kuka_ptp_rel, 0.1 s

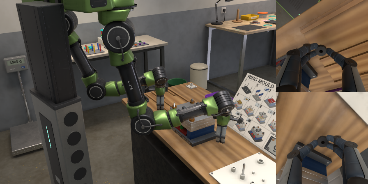R joints 41 5 103 36 -90 120, 455 -458 879, 0 1 -100, -90 -43 0, 20, tips 0 -18 145, 12 19 146, -12 18 146. L joints -40 13 93 -40 -98 -106, 485 -29 880, -1 0 -100, 73 68 0, 21, tips 0 19 145, 12 -19 146, -12 -20 146. Torso joints 661. Base. Camera -516 -1027 1611, 59 70 -41, 75 -66 -5

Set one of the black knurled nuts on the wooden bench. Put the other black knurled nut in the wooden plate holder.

R: PTP_REL {A1 0.04, A2 -0.25, A3 -0.88, A4 0.14, A5 1.22, A6 -0.38}
R: GRIP(4.7)
L: PTP_REL {A1 0.05, A2 -0.20, A3 -0.87, A4 0.07, A5 0.85, A6 0.64}
L: GRIP(5.7)
L: SET_thumb({thumb_x 0.0, thumb_y -1.0, thumb_z -1.0})
L: SET_index({index_x 0.0, index_y 1.1, index_z -1.0})
L: SET_middle({middle_x 0.0, middle_y 1.0, middle_z -1.0})
